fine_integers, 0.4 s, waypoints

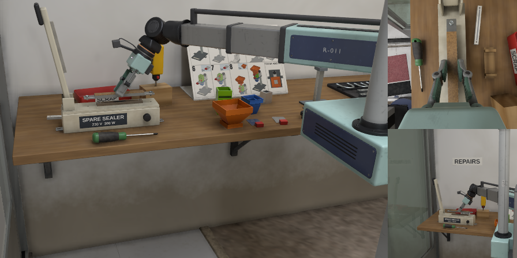R 624 597 879, 0 57 -82, 100 1 0, 23. Base. Camera -733 817 1296, 88 -31 -37, -32 -95 3
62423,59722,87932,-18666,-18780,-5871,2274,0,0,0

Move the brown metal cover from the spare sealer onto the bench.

53945,47606,86733,-18660,-18774,-5880,1688,-13,0,0
